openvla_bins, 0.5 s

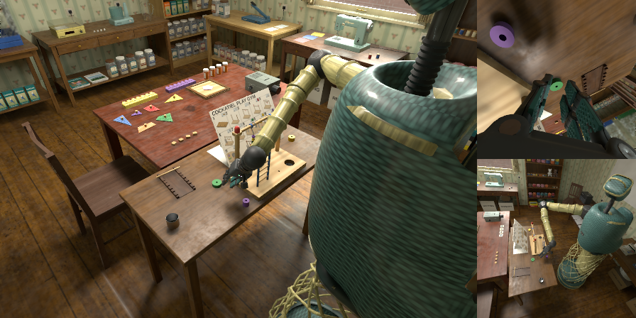R -40 93 1290, -44 42 79, -89 -34 -31, 26. Base. Camera 977, 0 -79 -62

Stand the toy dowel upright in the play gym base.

51 100 143 67 163 142 60 128 128 128
